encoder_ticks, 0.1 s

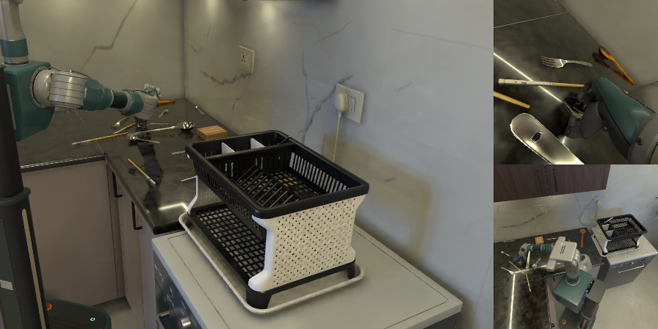R joints 68 18 -70 44 85 -50 -32, 727 -53 1, 0 0 -100, 67 74 1, 23, tips 17 20 107, 17 73 108, 7 44 66, -9 41 59, -21 41 54. Torso joints 721. Base. Camera -1141 -1055 761, 88 23 -41, 27 -96 4
2819,2254,1247,2554,3017,1482,1686,23,17,20,107,17,73,108,7,44,66,-9,41,59,-21,41,54,721,0,0,2048

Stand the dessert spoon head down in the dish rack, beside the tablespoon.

2821,2252,1247,2550,3018,1480,1685,27,15,17,107,17,75,108,7,44,66,-10,41,60,-21,41,54,721,0,0,2048
